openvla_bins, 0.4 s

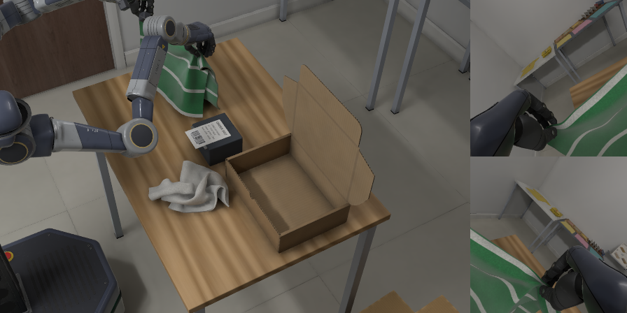R -105 -313 1825, 15 52 84, 64 -70 32, 1, tips 15 35 124, 20 51 126, 5 51 126, -12 47 122, -27 49 109. L -279 -443 1937, 16 51 84, -74 63 -24, 1, tips 15 -38 124, 22 -54 126, 4 -54 125, -13 -48 122, -27 -50 109. Base. Camera 1380, 0 -66 -75

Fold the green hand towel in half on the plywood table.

141 66 137 146 117 89 1 128 128 128 128 128 128 128 128 128 128 128 128 128 128 128 117 86 120 146 116 90 0 128 128 128 128 128 128 128 128 128 128 128 128 128 128 128 128 128 128
